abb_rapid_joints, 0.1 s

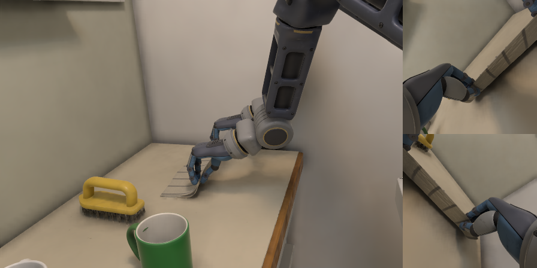R joints 36 51 -4 110 125 51 -160, 714 -387 38, 40 4 -92, 91 9 40, 0, tips 13 28 104, 18 40 105, 4 40 106, -10 38 102. L joints -47 54 1 102 -113 49 155, 698 -212 39, 40 3 -92, -91 -9 -40, 0, tips 12 -29 105, 18 -41 105, 4 -41 106, -11 -40 103. Torso joints 572. Camera 403 418 374, 38 -87 -32, -92 -37 -9
T_ROB_R: MoveAbsJ [35.8,51.3,-4.4,110.1,125.4,51.0,-160.3], vmax, fine, tool0;
T_ROB_R: g_MoveTo 0.0;
T_ROB_R: Set_thumb [12.7,28.1,104.0];
T_ROB_R: Set_index [17.8,39.9,104.7];
T_ROB_R: Set_middle [3.7,40.2,105.8];
T_ROB_R: Set_ring [-10.4,38.1,102.5];
T_ROB_L: MoveAbsJ [-46.7,53.6,0.7,102.3,-112.6,48.9,154.6], vmax, fine, tool0;
T_ROB_L: g_MoveTo 0.0;
T_ROB_L: Set_thumb [12.4,-29.1,104.6];
T_ROB_L: Set_index [18.3,-41.1,105.2];
T_ROB_L: Set_middle [3.9,-41.1,105.9];
T_ROB_L: Set_ring [-11.1,-40.0,102.8];
Set_torso [572.1];

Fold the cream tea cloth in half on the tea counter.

T_ROB_R: MoveAbsJ [37.2,53.6,-5.0,111.4,126.0,54.9,-163.1], vmax, fine, tool0;
T_ROB_R: Set_thumb [17.6,63.6,84.9];
T_ROB_R: Set_index [14.7,18.3,92.1];
T_ROB_R: Set_middle [4.4,27.6,98.4];
T_ROB_R: Set_ring [-10.4,38.8,102.5];
T_ROB_L: MoveAbsJ [-48.1,55.7,0.9,103.9,-114.1,52.1,158.5], vmax, fine, tool0;
T_ROB_L: Set_thumb [18.3,-66.0,83.3];
T_ROB_L: Set_index [15.3,-19.3,92.9];
T_ROB_L: Set_middle [4.4,-29.3,98.5];
T_ROB_L: Set_ring [-10.4,-38.4,102.4];
